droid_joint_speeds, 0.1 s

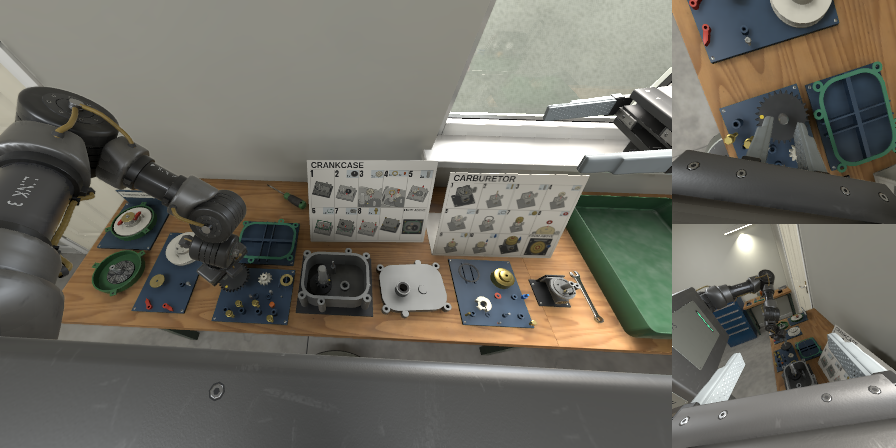R joints 37 71 -1 120 -57 48 -95, 411 -292 548, 10 97 -24, 99 -13 -8, 110. L joints 88 28 -134 126 -70 -34 69, 380 315 113, 16 27 -95, 86 -51 0, 29. Torso joints 874. Base. Head 3 56. Camera 121 3 749, 56 3 -83, 5 -100 0

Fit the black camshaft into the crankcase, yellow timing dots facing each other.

[0.00, 0.00, -0.01, -0.02, 0.00, 0.01, -0.01, 0.00, -0.20, 0.05, -0.01, -0.22, 0.12, -0.13, -0.23, 0.74, -0.001, 0.000, 0.000, 0.00, 0.00, 0.00]
